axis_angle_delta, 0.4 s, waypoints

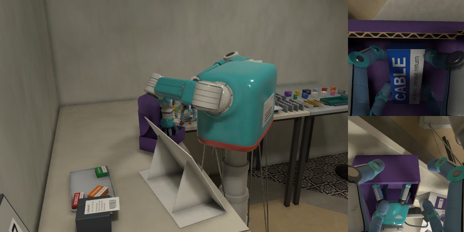R 378 -215 927, 1 53 -85, -69 61 38, 80, tips 0 -47 123, 46 0 123, 0 46 123, -47 0 123. L 415 -86 843, 0 -1 -100, -71 70 -1, 61, tips 0 37 123, 37 0 123, 0 -37 122, -37 0 123. Base. Camera -364 1275 1538, 45 -83 -34, -88 -47 -1

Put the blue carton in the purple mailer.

right position: 0.0 0.0 0.0; gripper: 7.9; thumb: 0.0 0.0 0.0; index: 0.0 0.0 0.0; middle: 0.0 0.0 -0.1; ring: 0.0 0.0 0.0
left position: 0.0 0.0 0.0; rotation: -0.26 0.96 0.02 0.2; gripper: 6.3; thumb: 0.0 0.2 0.0; index: 0.2 0.0 0.0; middle: 0.0 -0.2 0.0; ring: -0.2 0.0 0.0
base: 0.0 0.0 0.0
